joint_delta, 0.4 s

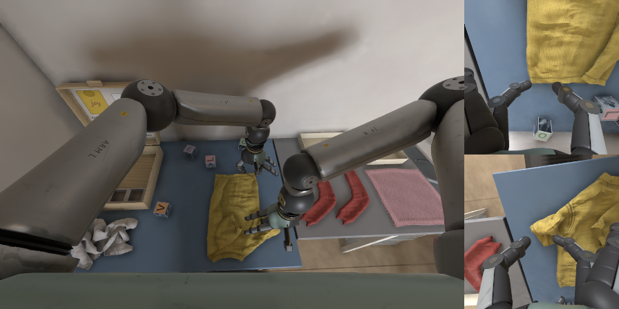R joints 96 31 -122 139 -66 -18 102, 301 -152 892, 0 0 -100, -1 100 0, 36, tips 0 -28 145, 23 103 129, 0 26 146, -23 99 133. L joints 91 -7 -113 69 -69 9 78, 524 -79 886, -1 1 -100, -1 100 1, 34, tips 0 27 145, 23 -103 129, 0 -25 147, -23 -102 129. Torso joints 788. Base. Head 0 52. Camera 131 -2 1508, 61 0 -79, 0 -100 0

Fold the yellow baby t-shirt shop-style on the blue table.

R468491488478510470486501t500499500i500500500m500500500r500503497 L480501490489518485492501t500500500i500500500m500500500r500500500 B500500500 E500500
